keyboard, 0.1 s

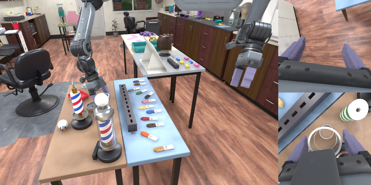R -203 493 788, 33 94 -11, -32 0 -95, 90. L 395 319 611, -28 88 -37, 14 42 89, 94. Camera 641, -1 50 87, 100 2 0

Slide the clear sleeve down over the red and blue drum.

R> x21
